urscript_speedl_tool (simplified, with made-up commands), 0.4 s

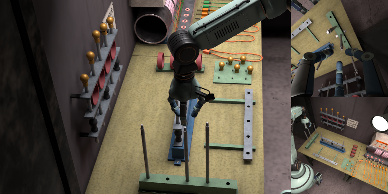R 42 983 1119, 0 100 1, -94 0 -33, 36, tips 0 -26 146, 22 13 146, -22 13 146. Base. Camera 1319, -5 63 78, 100 8 0

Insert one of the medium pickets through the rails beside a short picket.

speedl(in_tool([0.014, 0.008, 0.028, 0.00, 0.00, -0.02]), a=5)
rq_move(190)
set_thumb([0.000, 0.000, 0.000])
set_index([0.000, 0.000, 0.000])
set_middle([0.000, 0.000, 0.000])
set_base([0.000, 0.000, 0.000])
